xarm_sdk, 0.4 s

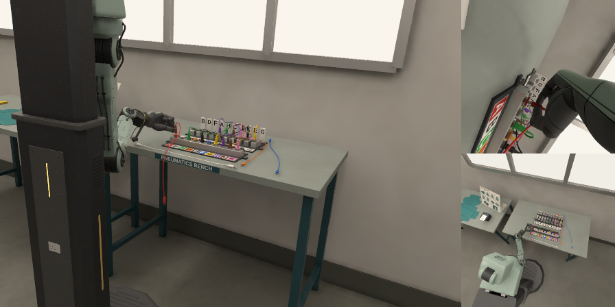R 626 -3 933, 36 -90 -24, 93 38 -2, 0, tips 23 43 129, 25 66 131, 8 54 76, -13 52 68. Base. Camera -963 -837 1400, 90 31 -31, 34 -94 7
arm.set_servo_cartesian([626.5, -2.9, 933.1, -174.3, 75.8, 117.7])
arm.set_gripper_position(0)
arm.move_thumb(23.3, 42.5, 128.6)
arm.move_index(24.6, 66.2, 131.1)
arm.move_middle(8.4, 54.1, 75.9)
arm.move_ring(-13.4, 52.2, 67.6)
base.move(0.0, 0.0, 0.0)

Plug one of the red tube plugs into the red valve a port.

arm.set_servo_cartesian([626.4, -4.2, 921.7, -173.4, 75.7, 118.5])
arm.move_thumb(28.4, 69.0, 112.1)
arm.move_index(30.6, 41.6, 112.6)
arm.move_middle(8.4, 54.1, 76.0)
arm.move_ring(-13.3, 51.8, 67.2)
base.move(-0.1, 0.0, 0.0)
